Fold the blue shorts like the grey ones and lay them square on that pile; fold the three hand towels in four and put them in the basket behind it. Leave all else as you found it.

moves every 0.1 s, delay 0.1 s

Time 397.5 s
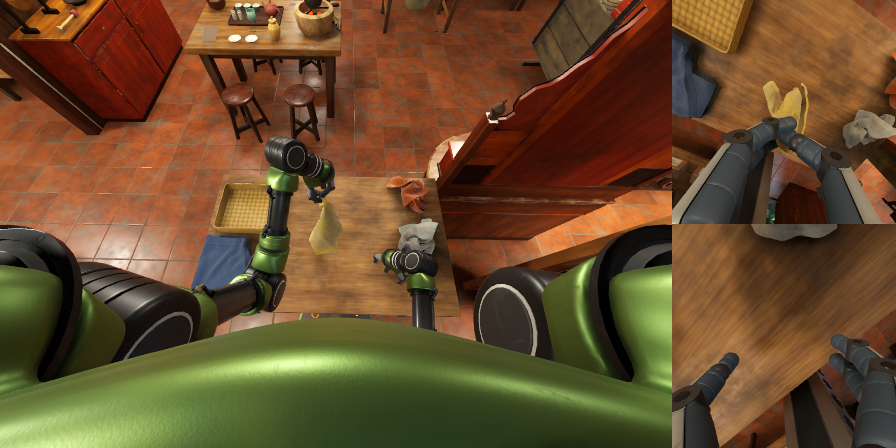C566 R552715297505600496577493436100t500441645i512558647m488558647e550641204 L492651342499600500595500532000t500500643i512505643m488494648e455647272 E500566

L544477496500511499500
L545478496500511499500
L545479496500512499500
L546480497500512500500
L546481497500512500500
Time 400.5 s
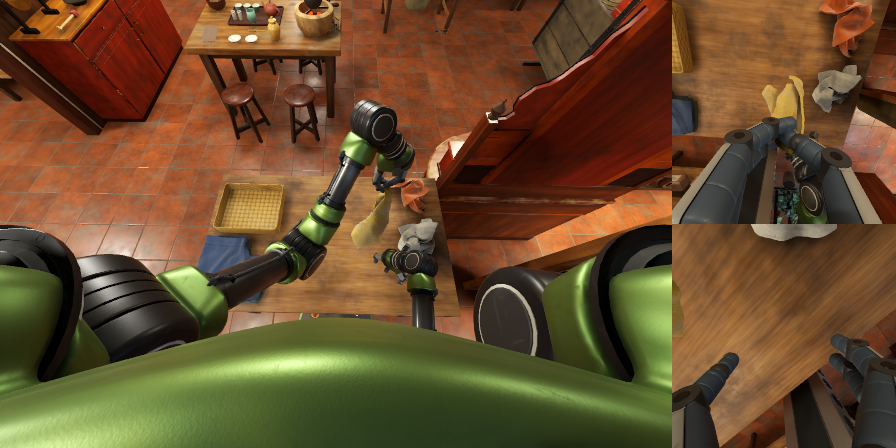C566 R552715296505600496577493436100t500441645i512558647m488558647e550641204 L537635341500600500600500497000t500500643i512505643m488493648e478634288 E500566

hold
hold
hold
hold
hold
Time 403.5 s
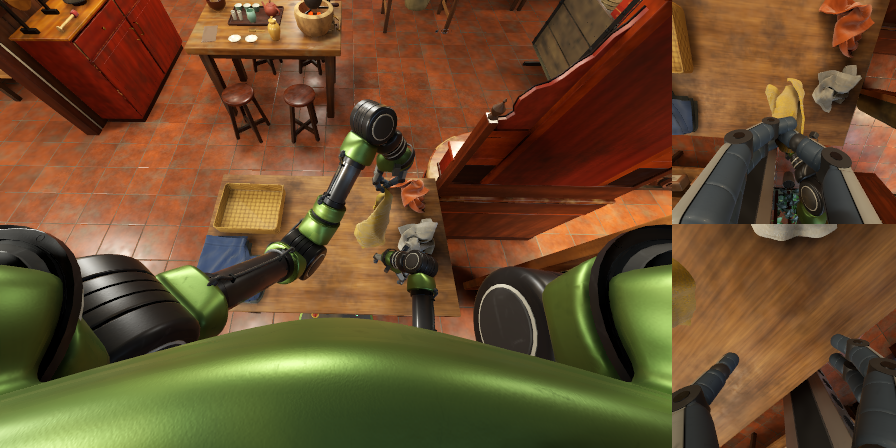C566 R552715296505600496577493436100t500441645i512558647m488558647e550641204 L537635341500600500600500497000t500500643i512505643m488493648e478634288 E500566

hold
hold
hold
hold
hold
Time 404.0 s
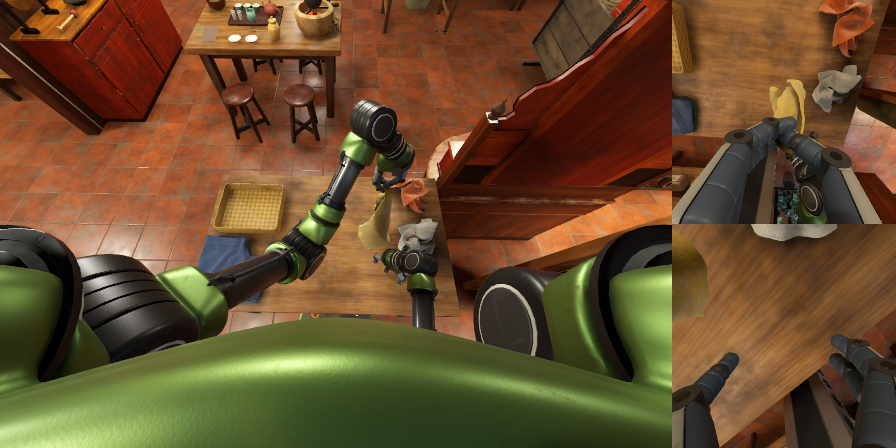C566 R552715296505600496577493436100t500441645i512558647m488558647e550641204 L537635341500600500600500497000t500500643i512505643m488493648e478634288 E500566

hold
hold
hold
hold
hold
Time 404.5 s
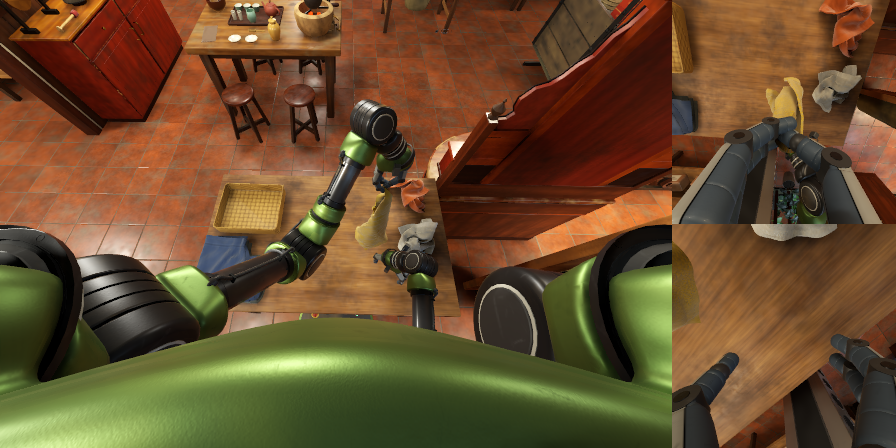C566 R552715296505600496577493436100t500441645i512558647m488558647e550641204 L537635341500600500600500497000t500500643i512505643m488493648e478634288 E500566

hold
hold
L492504499
L485510499500499500500
L473519498
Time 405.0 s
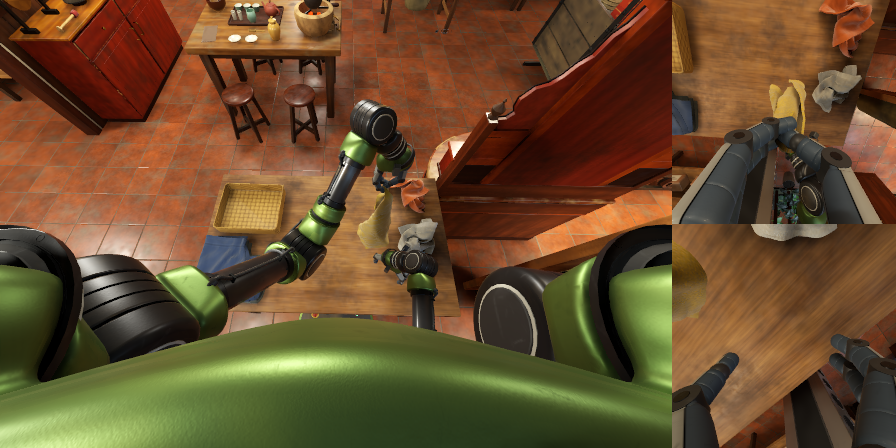C566 R552715296505600496577493436100t500441645i512558647m488558647e550641204 L537636341500600500600500497000t500500643i512505643m488493648e478634288 E500566

L465525498500498500500
L458528499500497500500
L456529499500495500500
L456529499500494501500
L456529498500493501500
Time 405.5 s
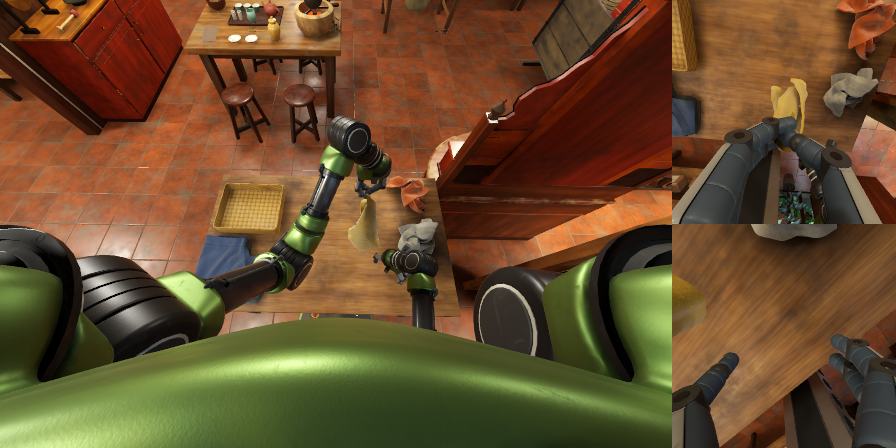C566 R552715296505600496577493436100t500441645i512558647m488558647e550641204 L523645341500600500600500501000t500500643i512505643m488493648e469640282 E500566

L456529498500493501500
L456529498500493500500
L456529499500493500500
L456529499500493500500
L456530499500492500500
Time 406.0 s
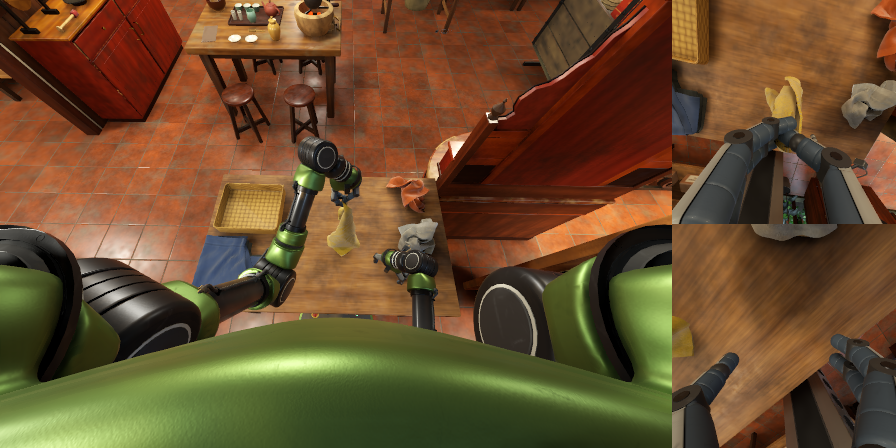C566 R552715296505600496577493436100t500441645i512558647m488558647e550641204 L505658341500600500599500511000t500500643i512505643m488494648e458646272 E500566

L457530499500492501500
L458531499501491501500
L459532498501491501500
L460533498501490500500
L460534498500490500500
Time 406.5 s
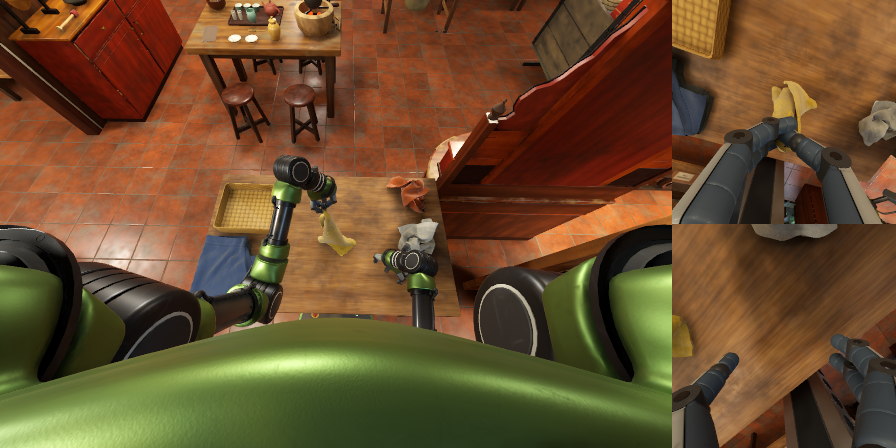C566 R552715297505600496577493436100t500441645i512558647m488558647e550641204 L488671341500600500597500523000t500500643i512505643m488494648e450650261 E500566

L460534498500490500500
L460534499500490500500
L461534499500490501500
L461534499500490501500
L461535498500490501500
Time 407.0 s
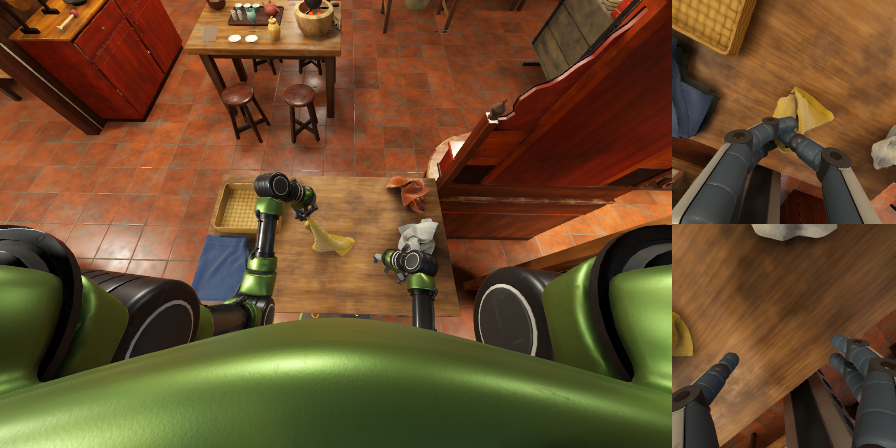C566 R552715297505600496577493436100t500441645i512558647m488558647e550641204 L472685341500600500593500536000t500500643i512505643m488494647e446651252 E500566

L461535499501490500500
L462535499501490500500
L462535499501489500500
L462535499500489501500
L462535499500489501500
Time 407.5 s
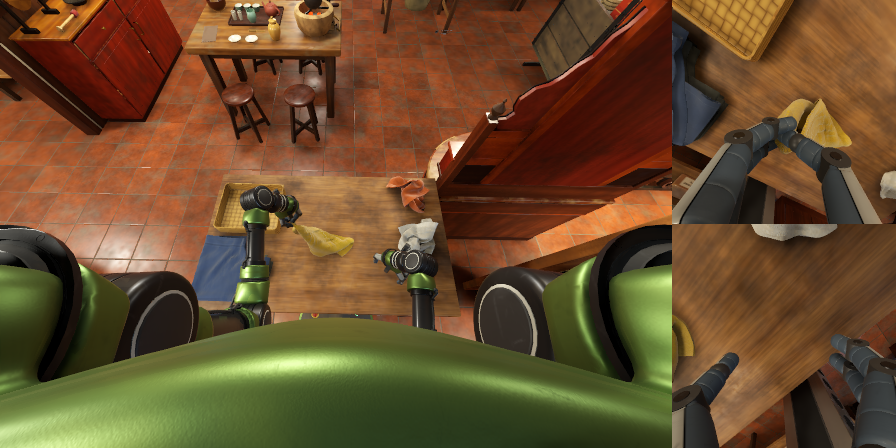C566 R552715297505600496577493436100t500441645i512558647m488558647e550641204 L456700341500600500587500549000t500500643i512505643m488494647e446651246 E500566

L462536499500490501500
L463535499500490500500
L468530499500491500500
L475523499501493501500t500473480
L485513499501496501500
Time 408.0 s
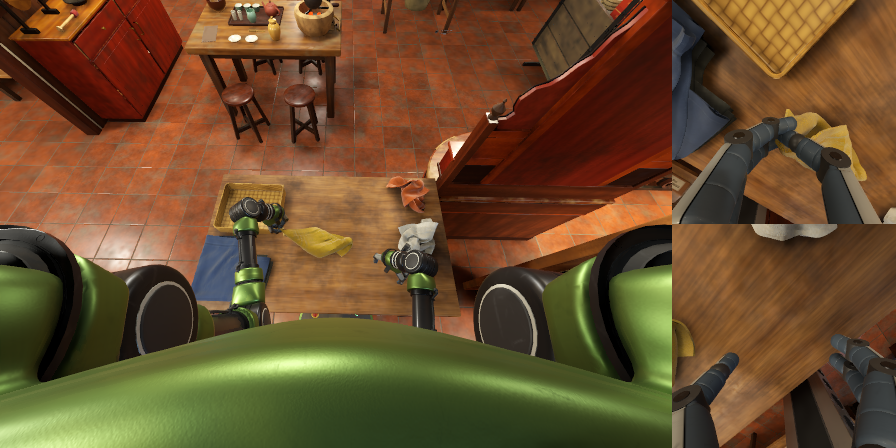C566 R552715297505600496577493436100t500441645i512558647m488558647e550641204 L440714341501600499579500562000t500499643i512505643m488494647e445651246 E500566

L493506499
hold
hold
hold
hold
R494501504502499502500t500505500i500497500m500498499
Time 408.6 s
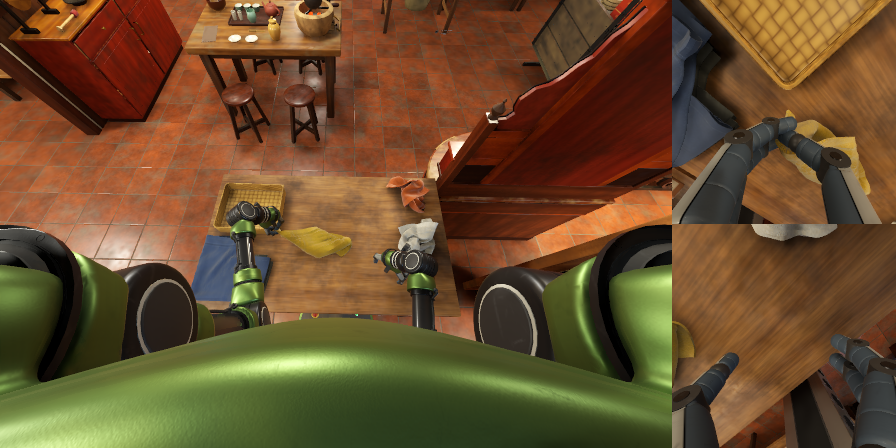C566 R552715297505600496577493436100t500441645i512558647m488558647e550641204 L437718341500600500577500564000t500499643i512505643m488494647e445651246 E500566

R487502510503498504500t500513500i500488500m500490499
R476503519505496507500t500513501i500488500m500489500
R468505525507495510500t500513500i500488500m500488500
R463506529509494512500t500512500i500488500m500487500
R461507530509494513500t500512500i500488500m500488500
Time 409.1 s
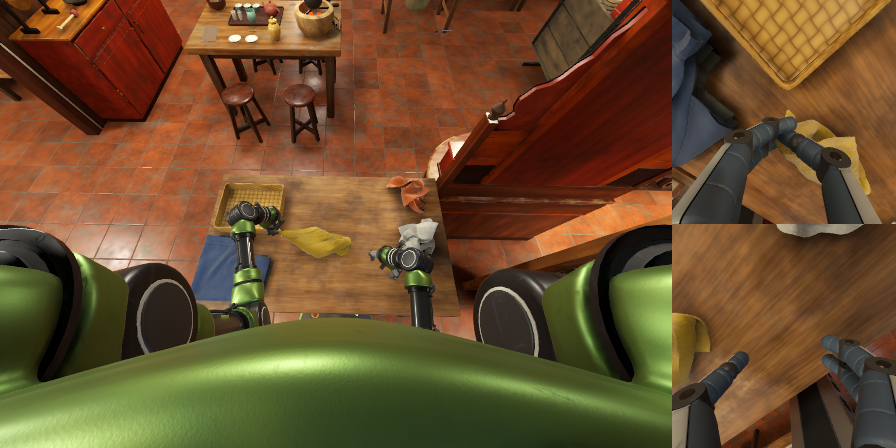C566 R544717303498600501580503440074t500455646i512546647m488547647e554644208 L437718341500600500577500564000t500499643i512505643m488494647e445651247 E500566

R460508530509493513500t500511500i500488500m500488500
R459510529509493512500t500505500i500495500m500495500
R458513526508495511500t500504500i500495500m500495500
R458515524507496510500t500501500i500499500m500499500
R458518522506498509500t500507498i500495499m500495499
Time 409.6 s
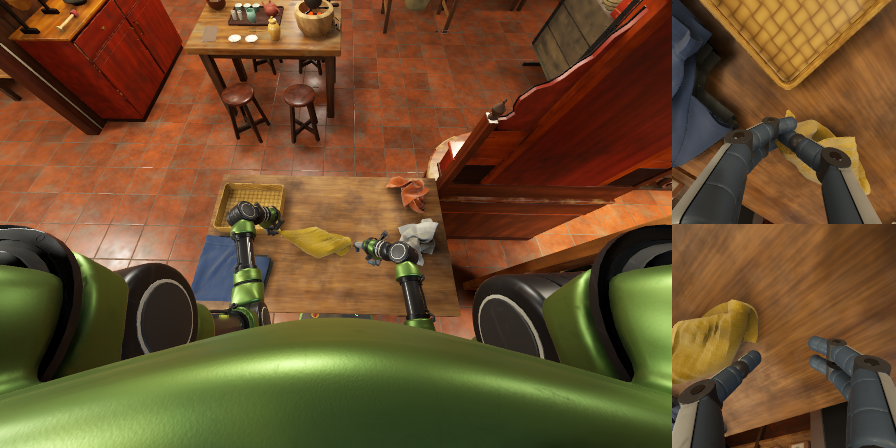C566 R526721315480597512582523448050t500467646i512534647m488535647e559647218 L437718341500600500577500564000t500499643i512505643m488494647e445651246 E500566

R458520520506498509500t500501500i500497500m500497500
R457522519505498508500t500506499i500495499m500495499
R458522517505498508500t500498501i500500501m500499501
R464519514504499507500
R473515510503499506500
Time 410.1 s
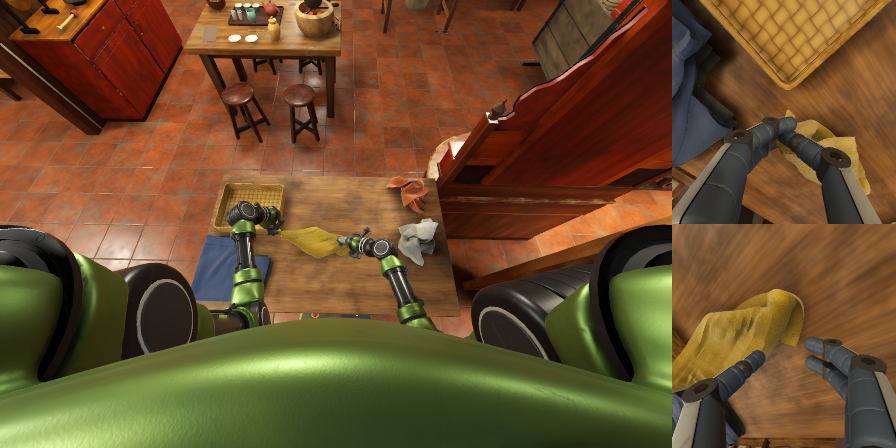C566 R510729323470594518581535453042t500471645i512530646m488530646e561649228 L437718341500600500577500564000t500499643i512505643m488494647e445651246 E500566

R484508506
hold
hold
R499500499501500500500
hold
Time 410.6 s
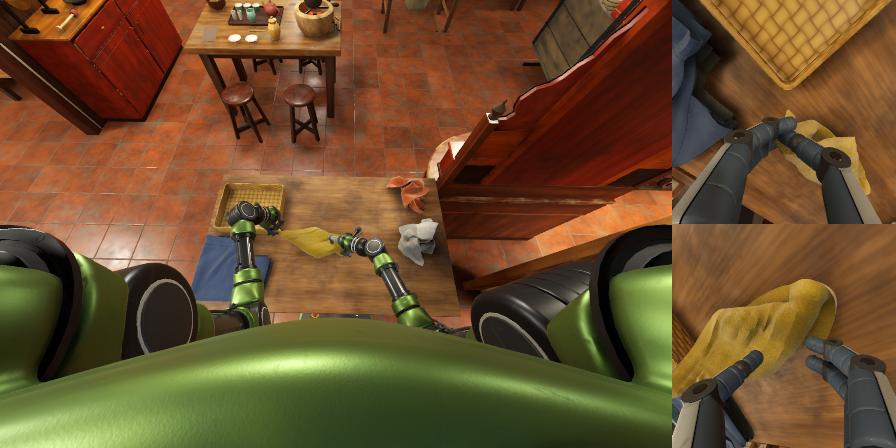C566 R503733326465592520579540454046t500468646i512532647m488531647e560650233 L437718340500600500577500564000t500499643i512505643m488494647e445651246 E500566

R500500499
hold
R501503500
R501509501
R501516501
R501520501500500501500
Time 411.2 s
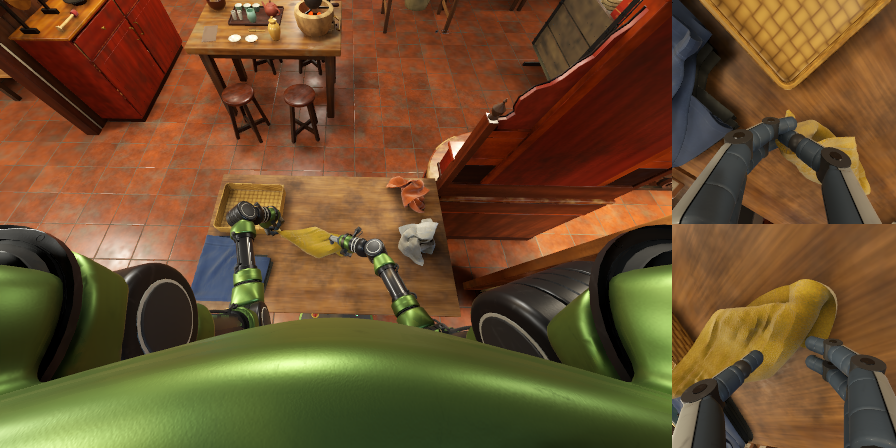C566 R503734327465591520579540454046t500468646i512532647m488531647e560650234 L437718341500600500577500564000t500499643i512505643m488494647e445651246 E500566

R501518501
hold
hold
hold
hold
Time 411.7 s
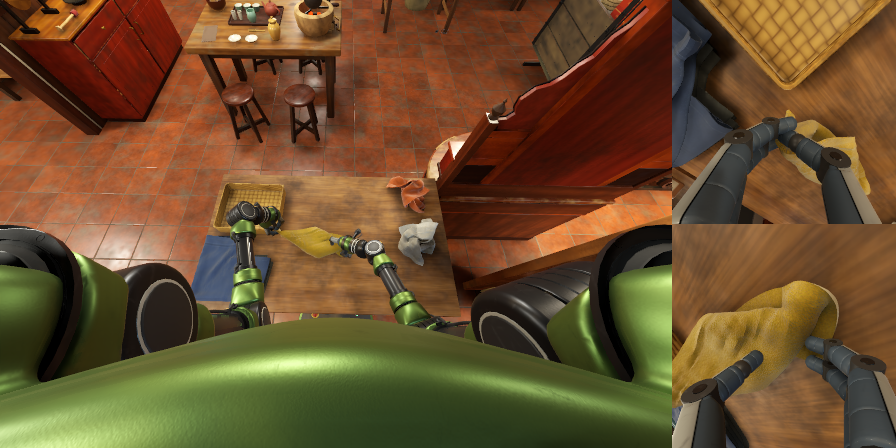C566 R503740327464591520579541454046t500468646i512532647m488531647e559651237 L437718340500600500577500564000t500499643i512505643m488494647e445651246 E500566

hold
R500501499
R500503499
R500505499
R500505499500499500500
R500505499
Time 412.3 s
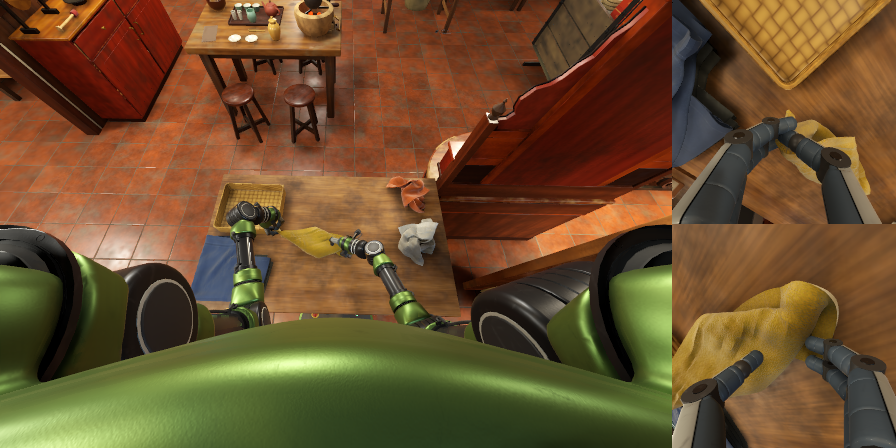C566 R503741327464591520579541455046t500468646i512532647m488531647e558651238 L437718340500600500577500564000t500499643i512505643m488494647e445651246 E500566

R500505499
R500505499
R500506499
R500499499i500501500
Rm500501500
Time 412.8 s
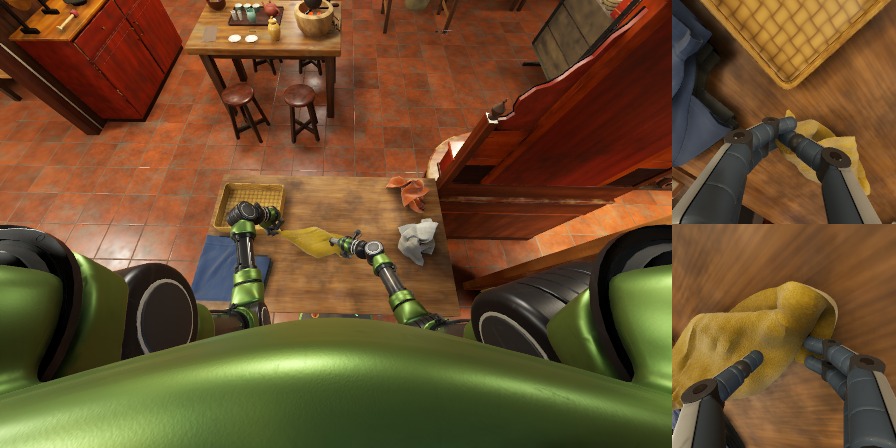C566 R503742327464591520579541455044t500468646i512529646m488529646e558651240 L437718341500600500577500564000t500499643i512505643m488494647e445651247 E500566

Rm500502500
Rm500502500
R500499499i500502500m500502500
hold
R502500498
R505501496500499500500
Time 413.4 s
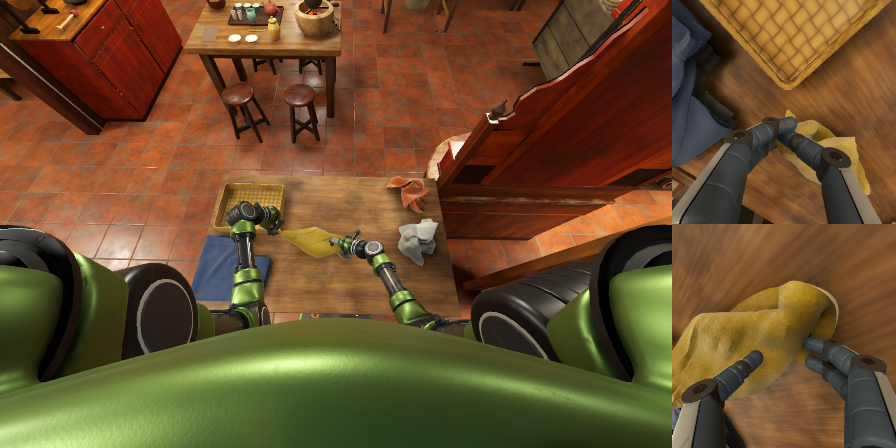C566 R503742327464591520579541455045t500468646i512531646m488531646e558651239 L437718340500600500577500564000t500499643i512505643m488494647e445651246 E500566

R509501492500497499500
R514502489500495499500
R517502486500494500500i500502501
R519502485500494500500
R520501484500494500500i500503501
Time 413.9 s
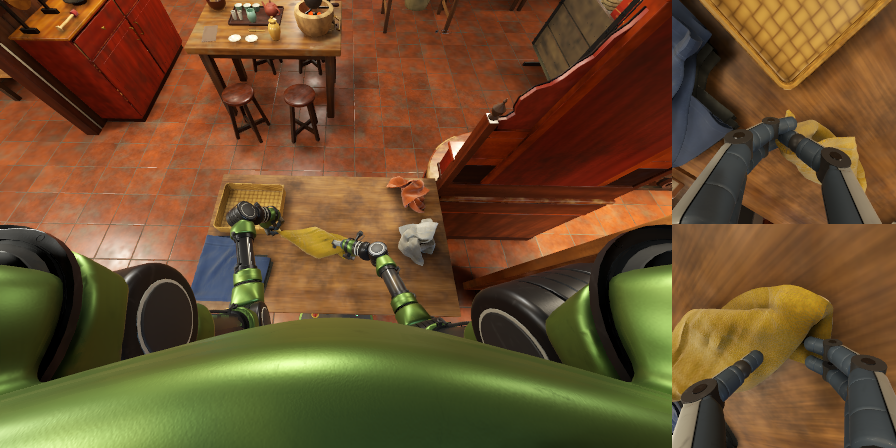C566 R507742324464591518582540459044t500468646i512530646m488530646e558651237 L437718340500600500577500564000t500499643i512505643m488494647e446651246 E500566

R520501484500494500500i500504501m500503501
R520501484500494500500i500505501
R519502484500494500500
R519502484500494500500m500504501
R520502484500494500500i500506501
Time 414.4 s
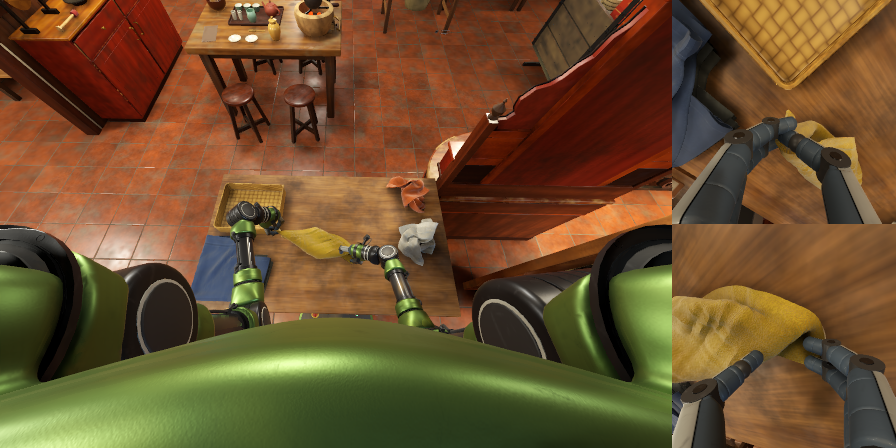C566 R515742318462591515585541466044t500468646i512529646m488530646e558650232 L437718341500600500577500564000t500499643i512505643m488494647e445651246 E500566

R518501485500494500500m500505501
R516501487500495500500i500507501
R511502490m500505501
Ri500507501m500505501
Ri500507501
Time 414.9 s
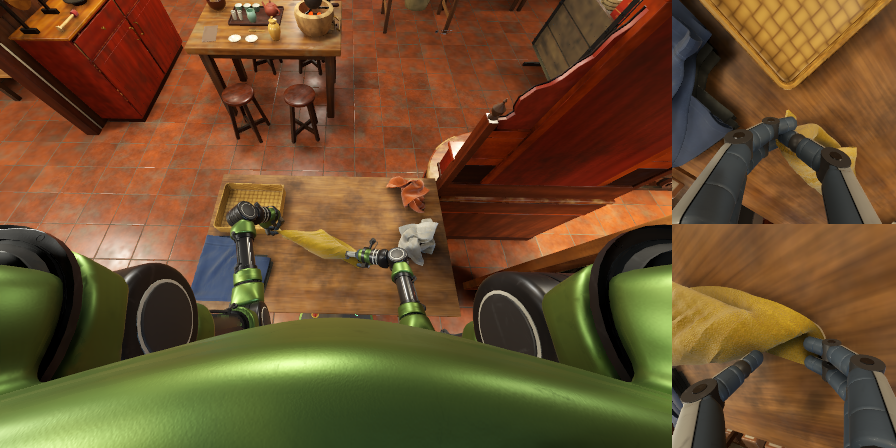C566 R521742313461591513587541472044t500468646i512529646m488530646e556650230 L437718341500600500577500564000t500499643i512505643m488494647e445651246 E500566

Ri500508501m500506501
hold
hold
Ri500509502
Rm500507501
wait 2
R500502498499500498500i500510501 L503499499
R500502499498500496500 L505499498
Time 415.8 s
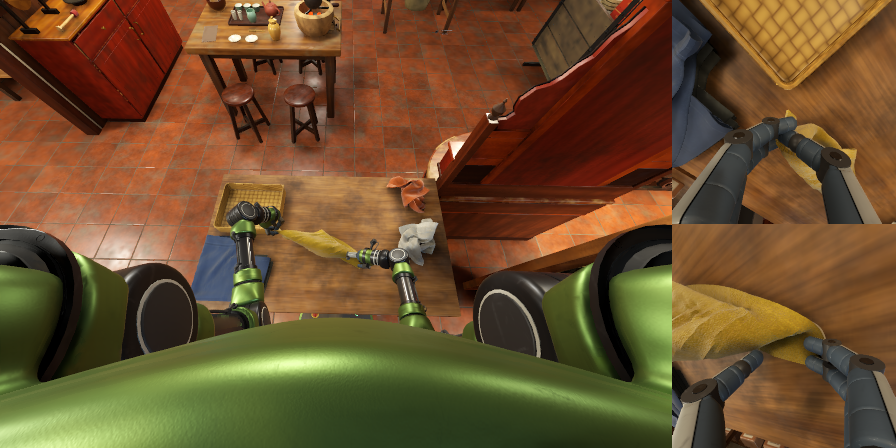C566 R522742313461591513587541473045t500468646i512530647m488531646e556650230 L437718341500600500577500564000t500499643i512505643m488494647e446651246 E500566

R499503499497501493500 L509499497
R499503500497501491500 L512499496
R498504500496502490500 L513499495
R498504500496502489500 L514500495
R498504500496502488500m500505501 L513500495
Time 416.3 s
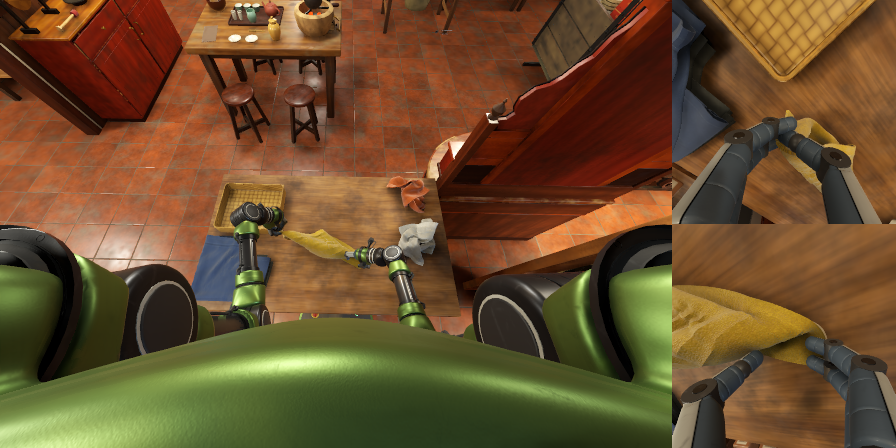C566 R521743313472596509591529470046t500468646i512532647m488532647e557650229 L441718340500600500577500564000t500499643i512505643m488494647e446651245 E500566

R498505500496502488500 L513500496
R498505500496502488500m500504501 L513499496
R498505500496502489500 L513499495
R499505500496501489500m500503501 L513499495
R499505500496501489500i500506501 L513499495
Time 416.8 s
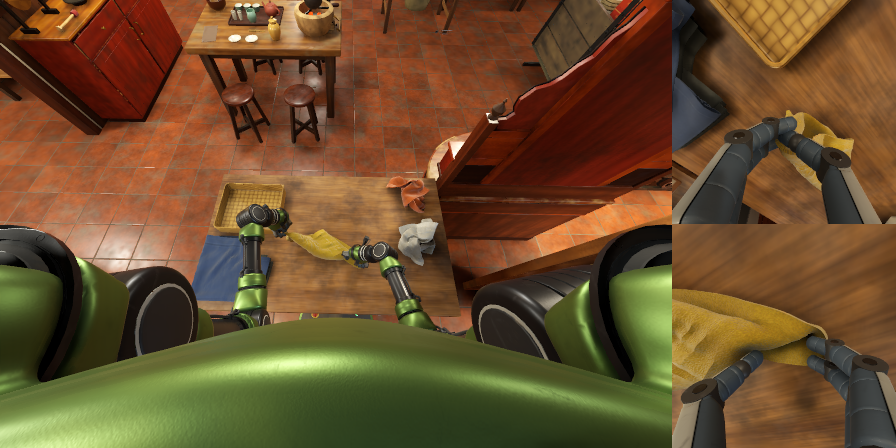C566 R521744314489599504593512466047t500468646i512533647m488533647e559650231 L446718338500600500577500564000t500499643i512505643m488494647e446651243 E500566

R499504499496501490500t500499500m500502501 L511499496
R499504499497501492500 L509499497
R500504499i500504501m500501500 L506500498
Rt500502500i500499500m500497499
Rt500506499i500494499m500493498
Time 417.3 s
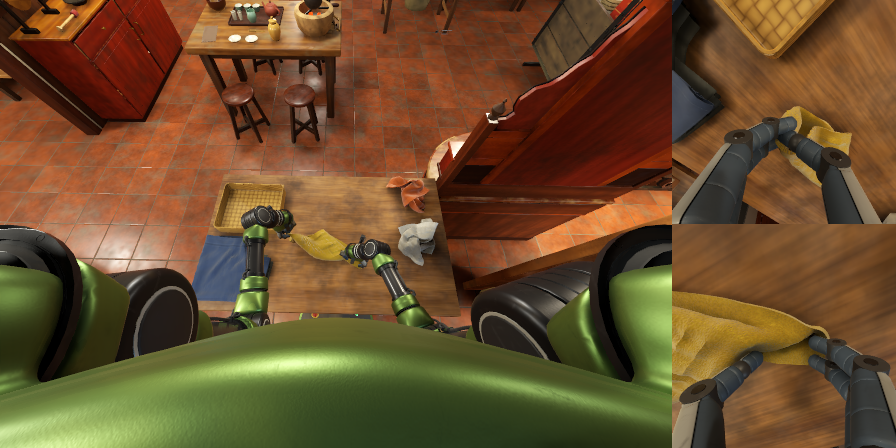C566 R520744314500600500594500465049t500468645i512535647m488534647e560650234 L450718337500600500577500564000t500499643i512505643m488494647e446651241 E500566

Rt500511498i500490498m500490498
Rt500512498i500490498m500491498
Rt500508499i500494499m500494499
Rt500504500m500497500
Rt500501501
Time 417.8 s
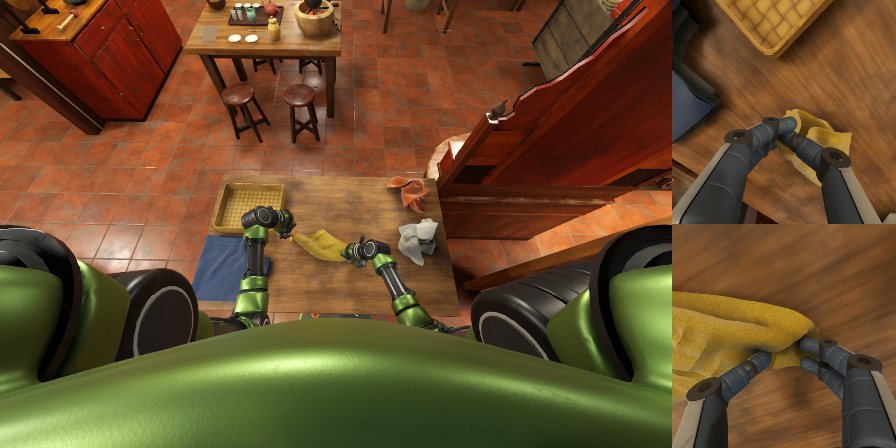C566 R520745314500600500594500465029t500478643i512525645m488524645e560650234 L450718337500600500577500564000t500499643i512505643m488494647e446651241 E500566

Rt500499502i500500501m500500501
R501502498i500501501m500501501
hold
hold
Rt500499501
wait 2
Rt500504499i500496499m500496499
Rt500515495i500487497m500487496
R501502499t500526488i500478492m500478492
Rt500529486i500476491m500476491
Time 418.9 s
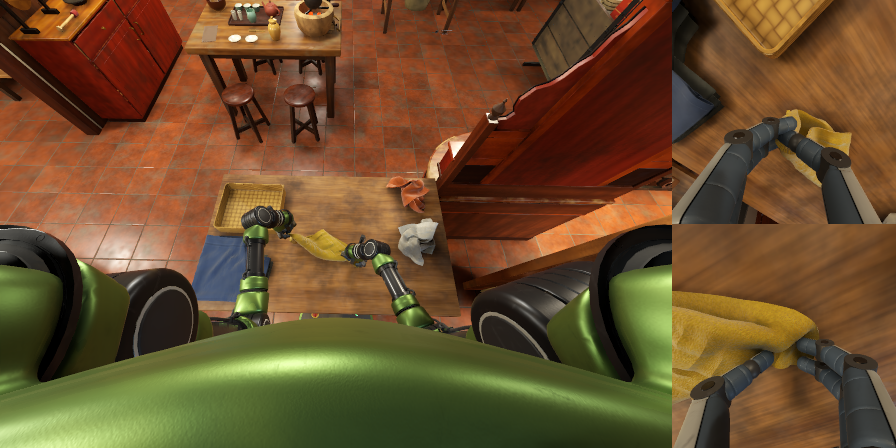C566 R521745314500600499594500465009t500489640i512516644m488514643e560650234 L450718337500600500577500564000t500499643i512505643m488494647e446651241 E500566

Rt500522489i500481492m500481493
R500500499t500514494i500485495m500485495 L500499499
R500501499t500513494i500486495m500485494
R500502499t500514493i500485494m500484493
R500503499t500516491i500484493m500483492
hold
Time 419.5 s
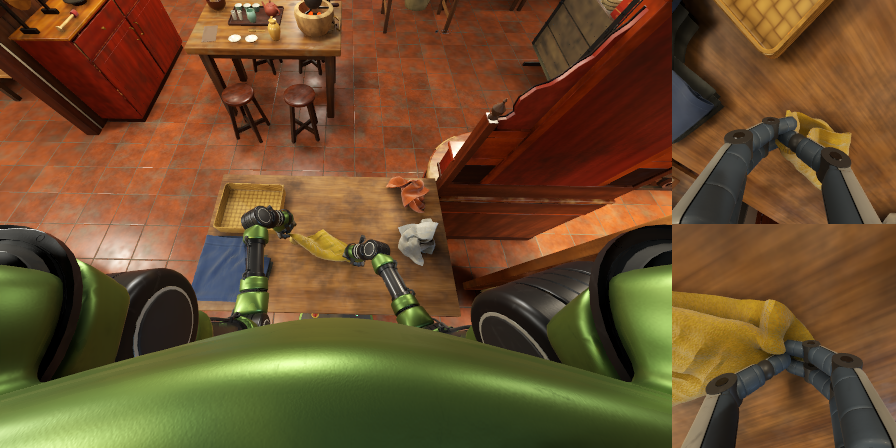C566 R521745314501600499594499465000t500498638i512507642m488508643e560651234 L450718337500600500577500564000t500499643i512505643m488494647e446651240 E500566

Rt500517491m500482492
Rt500517490i500484492
hold
R500503498t500518490i500483492m500481491
Rt500518489
R500502498
Ri500482491m500480490
hold
hold
Rt500519488
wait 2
R502495499 L500496499
R504487501500499500500 L499493498500499500500
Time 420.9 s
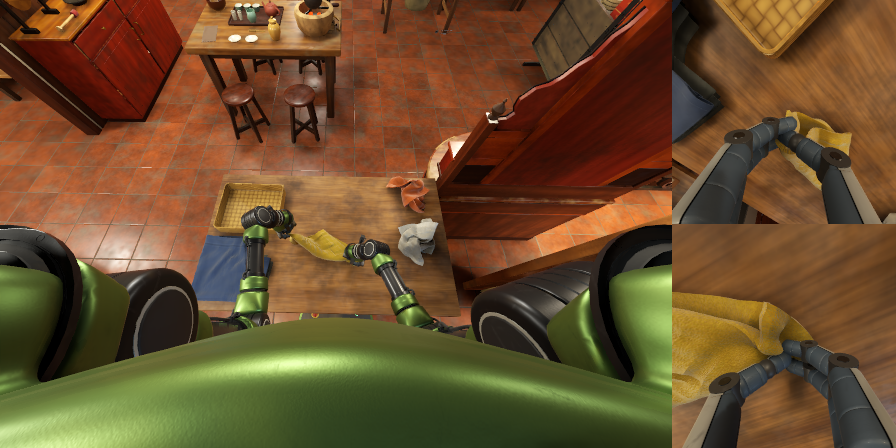C566 R520745314501600499594499465000t500499639i512506644m488508644e560651234 L450718337500600500577500564000t500499643i512505643m488494647e446651241 E500566

R507474503500497500500m500479490 L498489498
R509464505500496500500i500484491 L497486497
R510457506500496500500t500515491i500484492 L496483496
R511455507500496500500 L496481496
R511456508500496500500t500489508i500505504m500505504 L497481497
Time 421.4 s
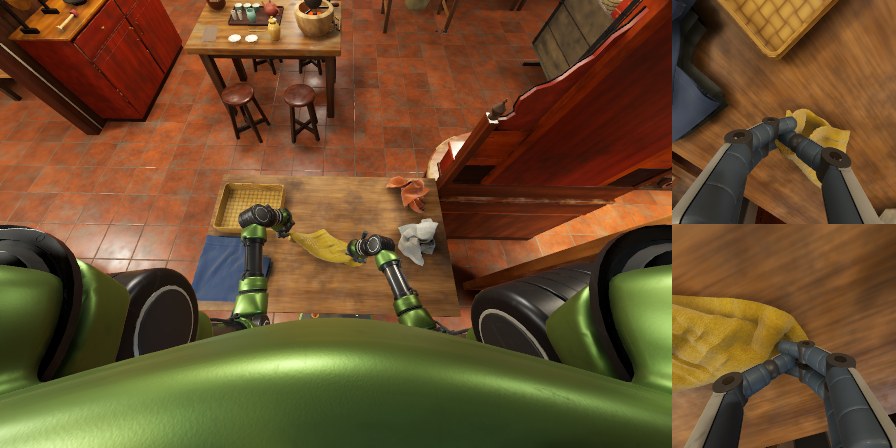C566 R523735315500600499595499468000t500503637i512503642m488502642e560650231 L449714336500600500576500565000t500499643i512505643m488494647e446651239 E500566

R508468506t500491508i500503504m500503504 L499486498
R504483503500498500500t500493506i500501503m500501503
Rt500499501i500497499m500497499
Rt500511493i500487493m500486493
Rt500506497i500492496m500491496
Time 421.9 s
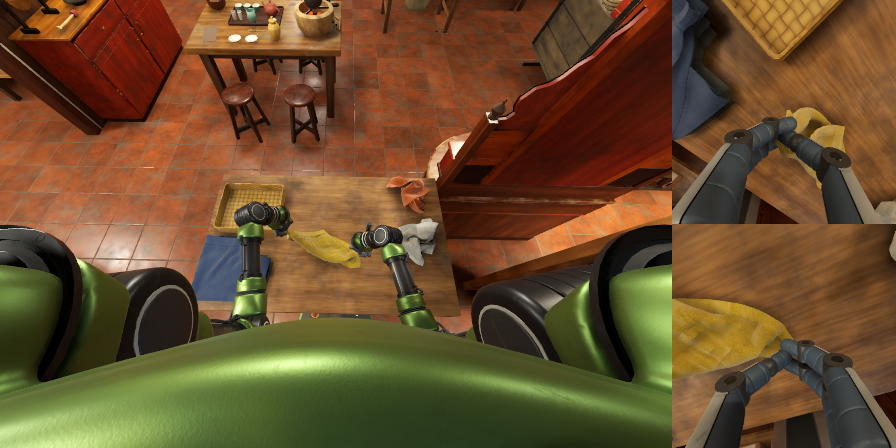C566 R526724318500600499596499472000t500500642i512504646m488505646e559650230 L448709336500600500576500565000t500499643i512505643m488494647e447651239 E500566

Rt500498501i500498499m500498499
Rt500495503i500501501m500501500
hold
Rt500496502
R500500499500501500500t500492502i500504500m500503500
R499501499500502500500t500479504i500516502m500516502
R497503498500505500500t500469503i500529501m500526501
R496505498500507500500t500469502i500528501m500528501
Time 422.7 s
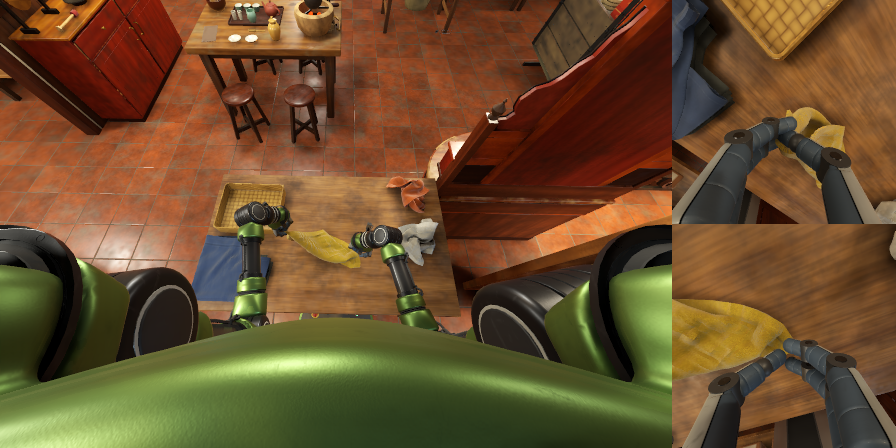C566 R526724318500600499596499471006t500489645i512512647m488512647e559650230 L448709336500600500576500565000t500499643i512505643m488494647e447651239 E500566

R495507498500508500500i500520499
R494507499500509500500m500511499
R494508499500509500500m500504499
R494507499500509500500t500499500i500501500
R494507499501509500500t500501500i500499500
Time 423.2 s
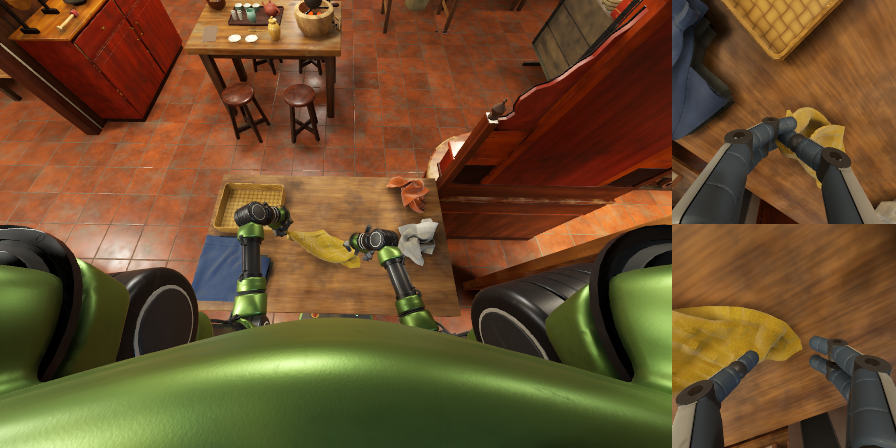C566 R523727317500600499592499460055t500463646i512536647m488535647e560650230 L448709336500600500576500565000t500499643i512505643m488494647e447651239 E500566

R494507499501509500500t500501500
R494507498501510500500
R495507498500510500500
R495508498500509499500
R494508499500509500500
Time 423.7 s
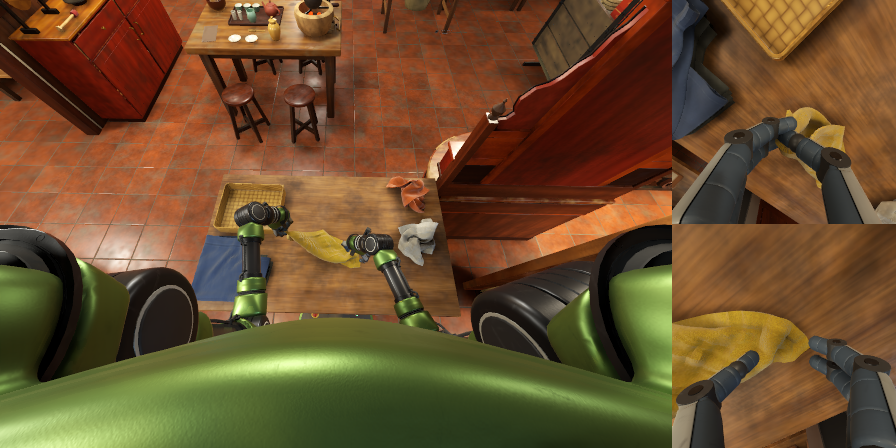C566 R521731317501600499584499446054t500464646i512535647m488535647e561650230 L448709336500600500576500565000t500499643i512505643m488494647e447651239 E500566

R494507499500509500500
R494507499500509500500
R494507499500509500500
R494507499500509499500
R495506499500509500500
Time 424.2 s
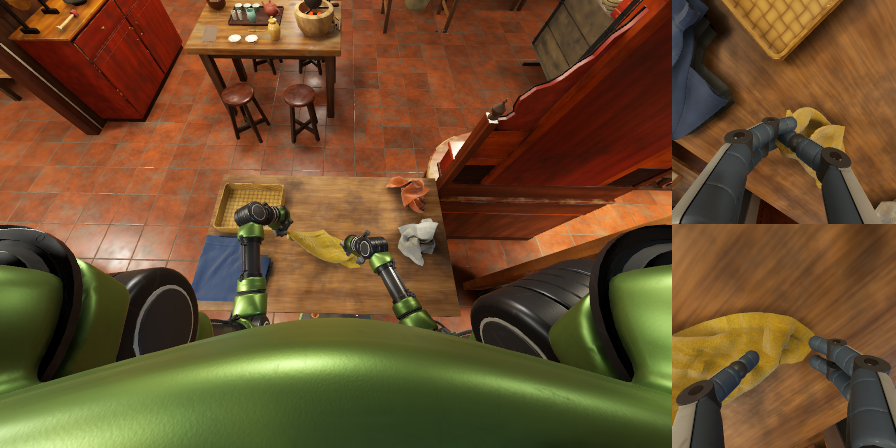C566 R519733317501600499578498437054t500464646i512535647m488535647e562650230 L448709336500600500576500565000t500499643i512505643m488494647e447651239 E500566

R496505499500507500500
R497503499501505500500
hold
hold
R501500499500500500500
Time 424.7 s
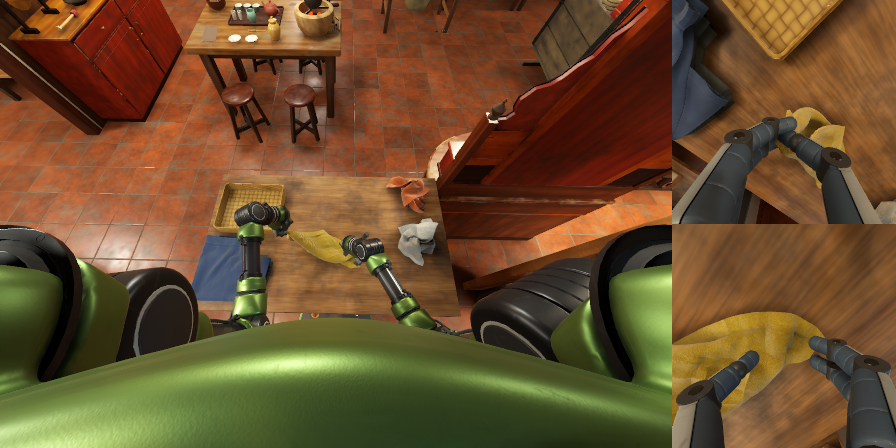C566 R517735317501600499572498431054t500464646i512535647m488535647e563650231 L448709336500600500576500565000t500499643i512505643m488494647e447651239 E500566

hold
hold
R501504498
R502508497
R502511496
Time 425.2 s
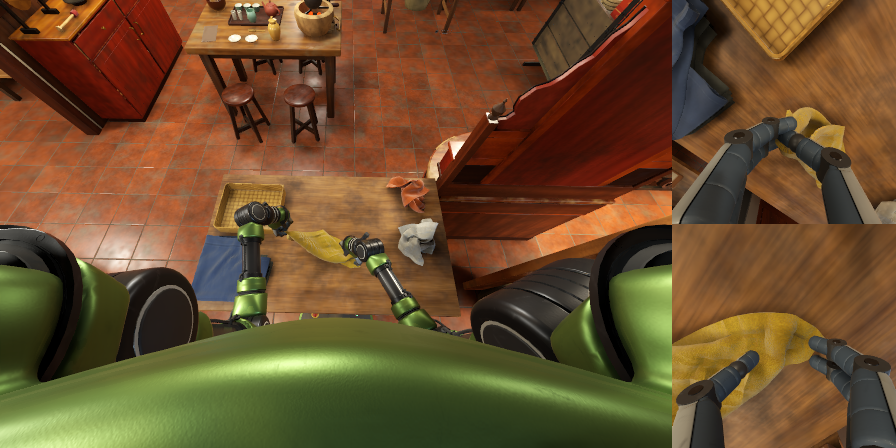C566 R518736317501600499572498431054t500464646i512535647m488535647e562650231 L448709336500600500576500565000t500499643i512505643m488494647e447651239 E500566

R503512496
R502512496
R503511496
R502508497
hold
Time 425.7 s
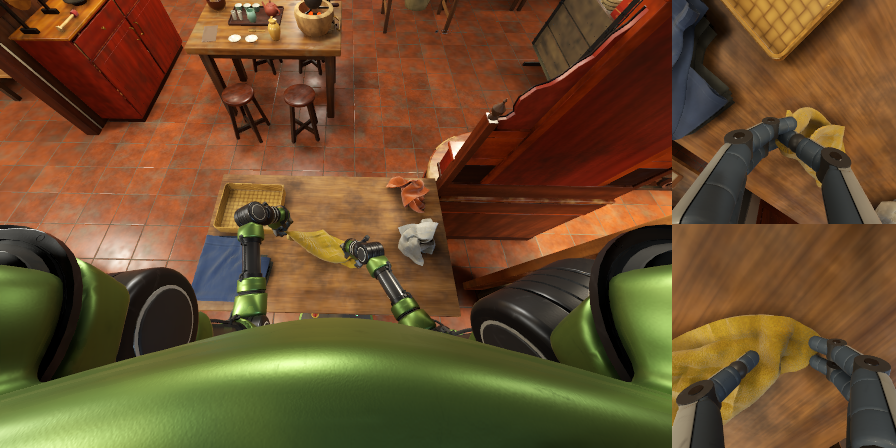C566 R519741316501600499572498431054t500464646i512535647m488535647e562650232 L448709336500600500576500565000t500499643i512505643m488494647e447651239 E500566

hold
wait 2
R500500499
R500502499
R500504499
R500505499
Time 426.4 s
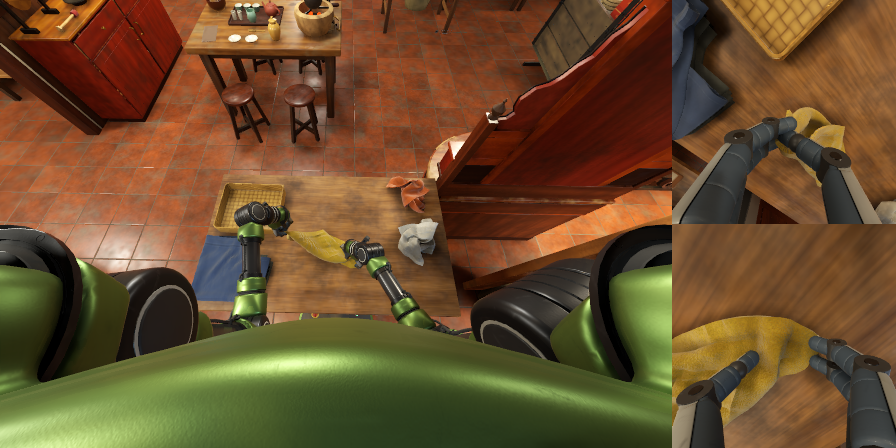C566 R519742316501600499572498431054t500464646i512535647m488535647e562650232 L448709336500600500576500565000t500499643i512505643m488494647e447651239 E500566

R500505499
R500505499
R500505499
R500505499
R500505499
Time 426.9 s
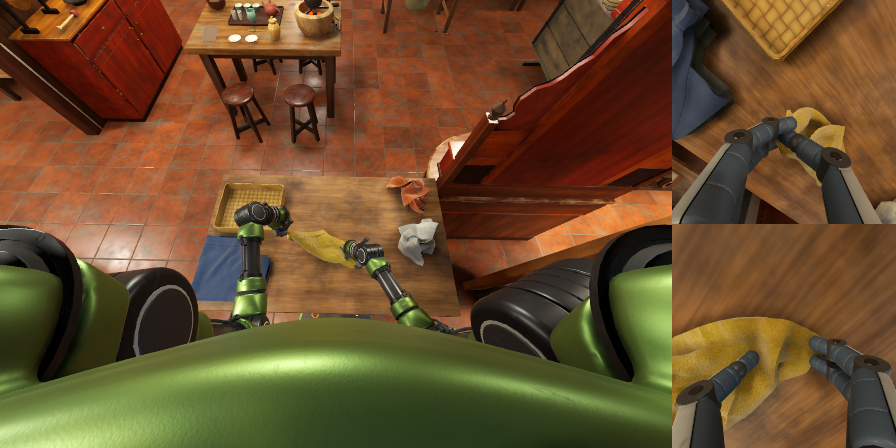C566 R519744316501600499572498431054t500464646i512535647m488535647e562650233 L448709336500600500576500565000t500499643i512505643m488494647e447651239 E500566

R500505499
R500499499m500499500
hold
Rt500499500
hold
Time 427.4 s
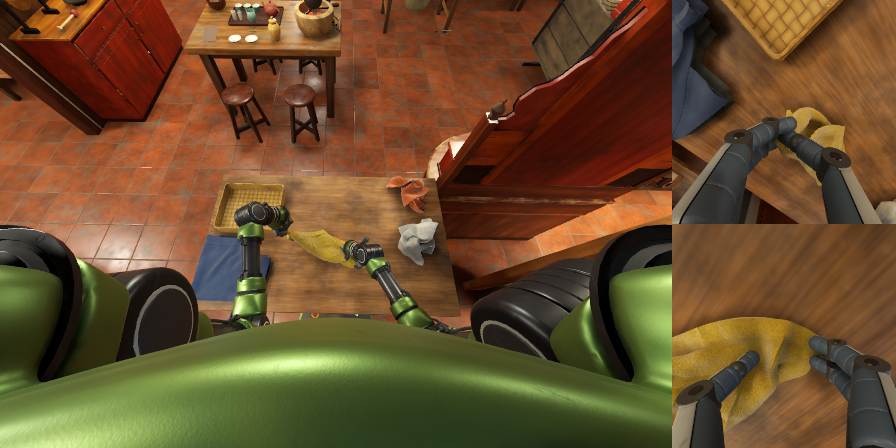C566 R519745316501600499572498431054t500464645i512535647m488535647e561650233 L448709336500600500576500565000t500499643i512505643m488494647e447651239 E500566

hold
Ri500500499
hold
R500501499
hold
R500502499
Ri500500501
hold
Rt500499501
R500502499
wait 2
Rt500501500i500498500m500498500
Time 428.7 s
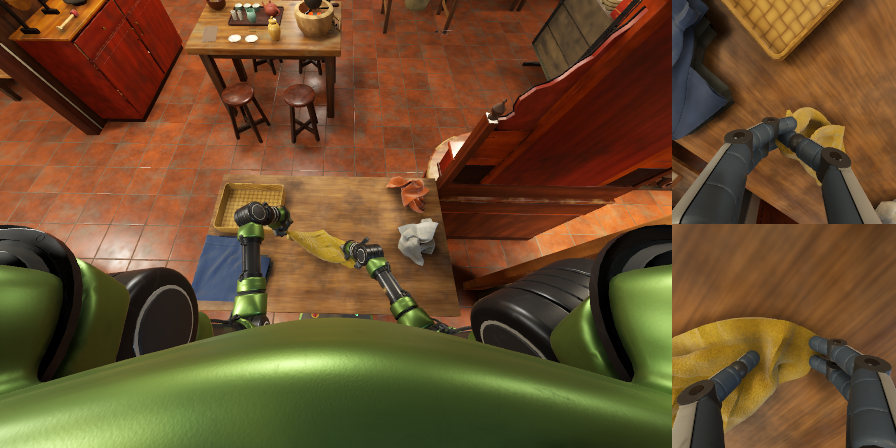C566 R518745316501600499572499431053t500464646i512535647m488535647e561650234 L448709336500600500576500565000t500499643i512505643m488494647e447651239 E500566

Rt500505500i500495500m500495500
R501502499
Rt500505500i500495500m500495500
Rt500505500i500495500m500495500
Rt500505500i500495500m500495500
Rt500505500i500495500m500495500
Rt500505500i500495500m500495500
Rt500505500i500495500m500495500
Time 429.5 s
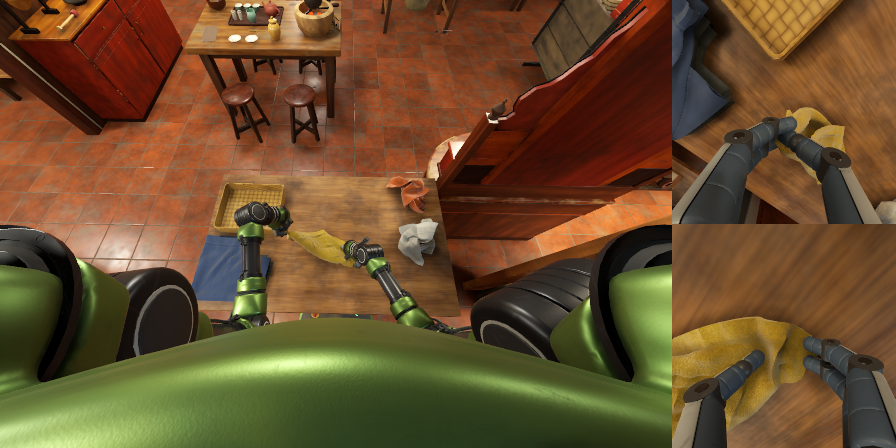C566 R519745316501600499572499431039t500471646i512528647m488527647e561650234 L448709336500600500576500565000t500499643i512505643m488494647e447651239 E500566

Rt500505500i500495500m500495500
Rt500505500i500495500m500495500
Rt500505500i500495500m500495500
Rt500505500i500495500m500495500
Rt500505500i500495500m500495500
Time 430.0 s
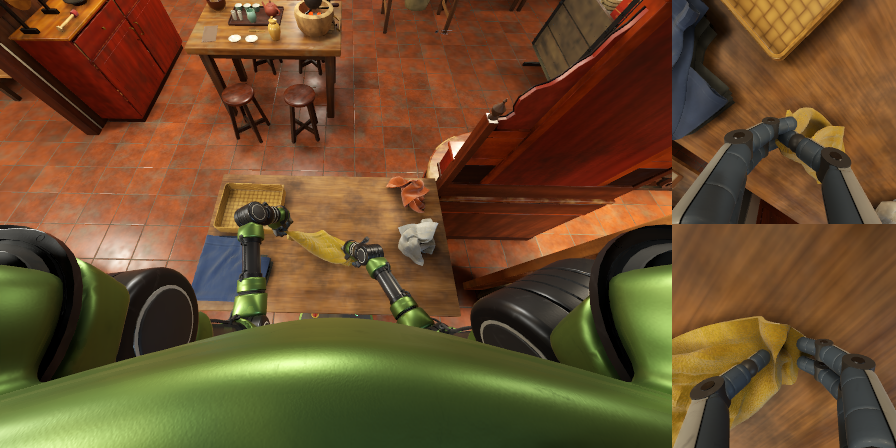C566 R519745316501600499572499431026t500477646i512521647m488520647e561650234 L448709336500600500576500565000t500499643i512505643m488494647e447651239 E500566

Rt500505500i500495500m500495500
Rt500505500i500495500m500495500
Rt500505500i500495500m500495500
Rt500505500i500495500m500495500
Rt500505500i500495500m500495500
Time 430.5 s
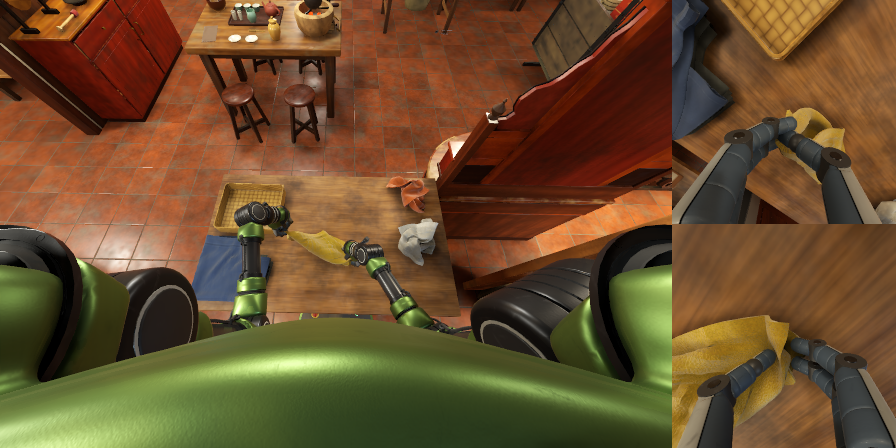C566 R519745316501600499572499431015t500483646i512515647m488514647e561650234 L448709336500600500576500565000t500499643i512505643m488494647e447651239 E500566

Rt500505500i500495500m500495500
Rt500505500i500495500m500495500
Rt500506500i500495500m500494500
Rt500501500i500495500m500494500
Ri500494499m500493499
Rt500500499i500494499m500497499
